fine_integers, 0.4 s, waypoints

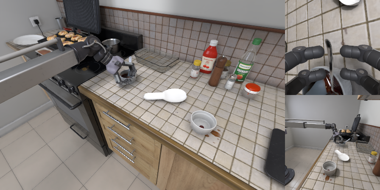R 1161 88 56, 49 -47 -74, -85 -5 -52, 19, tips 18 -18 130, 18 18 130, -18 18 131, -18 -18 130. Camera 762 -383 476, 54 53 -66, 69 -72 -2
116091,8810,5552,-19512,21292,-11176,1922,1829,-1762,13050,1842,1760,13024,-1842,1802,13051,-1842,-1777,13034

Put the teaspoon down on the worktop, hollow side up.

116008,8757,7934,-18892,19590,-12525,1493,1829,-1561,13000,1842,1511,12975,-1842,1502,13001,-1842,-1527,12984
